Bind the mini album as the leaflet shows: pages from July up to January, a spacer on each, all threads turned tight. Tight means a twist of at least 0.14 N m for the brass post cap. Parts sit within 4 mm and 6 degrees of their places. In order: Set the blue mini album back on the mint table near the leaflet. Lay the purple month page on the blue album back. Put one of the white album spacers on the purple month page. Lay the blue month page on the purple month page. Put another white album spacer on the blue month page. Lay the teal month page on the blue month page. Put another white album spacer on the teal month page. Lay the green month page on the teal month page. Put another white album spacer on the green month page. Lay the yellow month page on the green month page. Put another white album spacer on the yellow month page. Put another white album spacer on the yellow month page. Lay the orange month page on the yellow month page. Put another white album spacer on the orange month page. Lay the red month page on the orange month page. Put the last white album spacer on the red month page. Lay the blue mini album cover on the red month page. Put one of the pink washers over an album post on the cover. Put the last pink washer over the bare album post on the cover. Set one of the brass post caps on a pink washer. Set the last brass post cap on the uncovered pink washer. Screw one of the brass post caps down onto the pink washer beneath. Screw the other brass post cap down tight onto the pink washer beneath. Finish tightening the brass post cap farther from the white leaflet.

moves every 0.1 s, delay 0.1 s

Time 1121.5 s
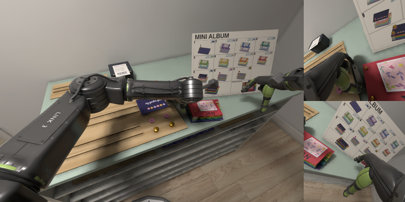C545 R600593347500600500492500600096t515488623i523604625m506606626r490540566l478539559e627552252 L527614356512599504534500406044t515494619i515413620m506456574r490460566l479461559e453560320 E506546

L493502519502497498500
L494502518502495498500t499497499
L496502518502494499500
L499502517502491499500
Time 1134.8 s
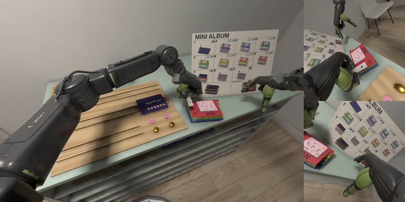C545 R600593346500600500492500600096t515488623i523604625m506606626r490540566l478539559e627552251 L535600354501600500400501493006t518468607i518440608m506456565r490458558l478459553e444561320 E506546

L503500494499500501500
L507501488498500502500
L510502485498500502500
L510502485498499502500e509496500
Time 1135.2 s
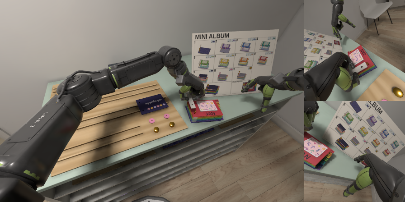C545 R600593346500600500492500600096t515488623i523604625m506606626r490540566l478539559e627552251 L538600351500600498400499493006t518468607i518440608m506456565r490458558l478459553e445561320 E506546

L507505488498499502500
L503506494
L500504498
hold
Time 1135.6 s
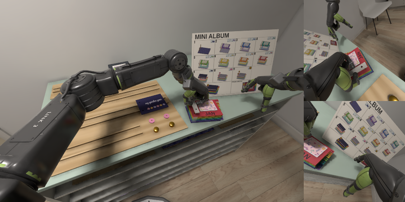C545 R600593346500600500492500600096t515488623i523604625m506606626r490540566l478539559e627552251 L540603347497600496400497492006t518468607i518440608m506456565r490458558l478459553e448560320 E506546

L499499499
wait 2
L498500499500500501500
L498501499500500502500
L499502499
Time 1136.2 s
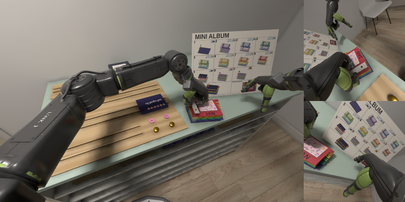C545 R600593346500600500492500600096t515488623i523604625m506606626r490540566l478539559e627552251 L540603347496600496400496492006t518468607i518440608m506456565r490458558l478459553e448561320 E506546

L500502499
L499503499
L499502499
L499501499
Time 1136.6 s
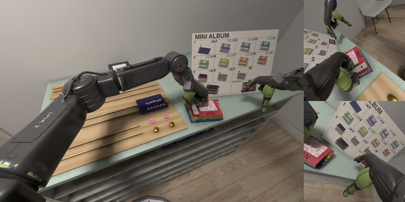C545 R600593346500600500492500600096t515488623i523604625m506606626r490540566l478539559e627552251 L540605347495600496400495492006t518468607i518440608m506456565r490458558l478459553e449561320 E506546

hold
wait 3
L499499499
L499500500
L499502500
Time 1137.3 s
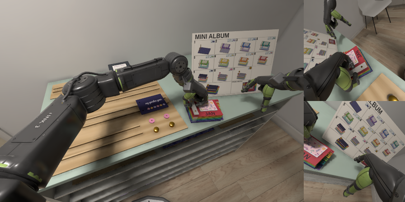C545 R600593346500600500492500600096t515488623i523604625m506606626r490540566l478539559e627552251 L540605347496600496400495492006t518468607i518440608m506456565r490458558l478459553e449561320 E506546

L499503499
L499503499
hold
L499500499
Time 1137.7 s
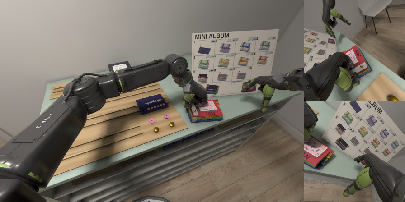C545 R600593346500600500492500600096t515488623i523604625m506606626r490540566l478539559e627552251 L540607347496600496400495492006t518468607i518440608m506456565r490458558l478459553e449562319 E506546

hold
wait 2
R499498499 Lt500498499i500502499
L499498499t499500500i500501500
Lt500502500i500498500
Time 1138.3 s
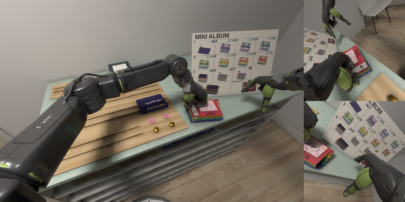C545 R600593346500600500492500600096t515488623i523604625m506606626r490540566l478539559e627552251 L540607347496600496400495492006t518468607i518440608m506456565r490458558l478459553e449562319 E506546

R499498499 Lt500505500i500495500
Lt500510500i499488500m500500502r500500502l500500501
R498498499 L498497499t499508500m500501505r500500503l500500503
R491499500 L498491499i499493500m500500506r500500504l501502505
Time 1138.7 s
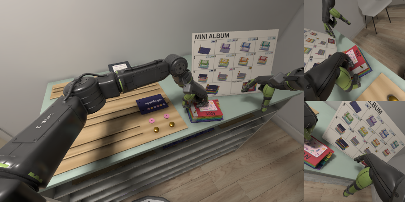C545 R600592346500600500492500600096t515488623i523604625m506606626r490540566l478539559e627552251 L540607347496600496400495492016t518475607i518432608m506456566r490459559l478459553e449562319 E506546

R482499501500499500500 L498484499m500500506r500500503
R471499503500497500500 L496476499500497500500m500500504
R463499504500497500500 L490471498500494500500r500500502l500500502
R455499504500497500500 L477476496501489500500r500500502l500500502e475483503
